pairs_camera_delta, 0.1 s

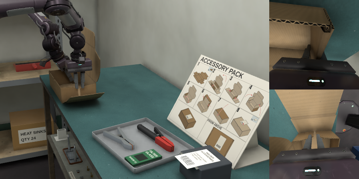R -251 -18 1700, -1 93 36, -92 13 -37, 17. L -336 -60 1950, 39 80 46, -40 -31 86, 24. Base. Camera 660, 1 -94 -35

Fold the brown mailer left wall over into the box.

R: position x=+0 y=+8 z=+2 rotation rx=-0.3 ry=+0.0 rz=+0.2 grip=+3 | L: position x=-2 y=+1 z=+6 rotation rx=+0.8 ry=-0.2 rz=+0.5 grip=-9 | base forward=+0 left=+0 turn_left=+0.0
